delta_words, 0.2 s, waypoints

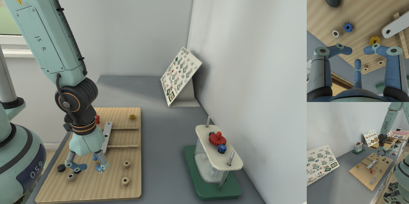R -173 438 348, 0 100 0, 89 0 46, 32, tips 0 -24 132, 21 12 133, -21 12 133. Base. Camera 492, 2 49 87, 100 -4 0

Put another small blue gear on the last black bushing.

R left 1 tipaway 0 close 1t500500500i499500500m500500500 B476504500
